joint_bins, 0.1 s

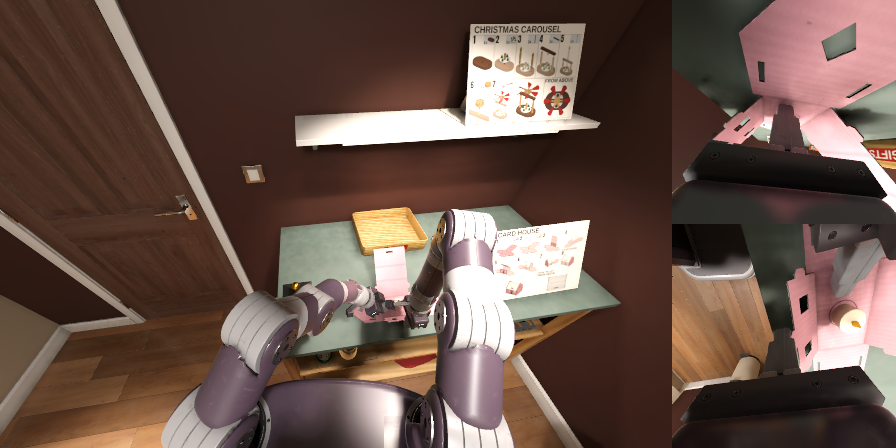R joints 11 53 6 120 26 0 44, 371 -249 57, 0 0 -100, 99 14 0, 0. L joints -32 53 72 18 80 30 -119, 448 -186 20, 12 -66 -74, 99 16 1, 0. Torso joints 802. Base. Camera 22 1 863, 73 2 -68, 2 -100 0

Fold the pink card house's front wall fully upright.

127 129 124 127 95 132 162 0 128 128 128 128 128 128 128 0 128 128 128 128
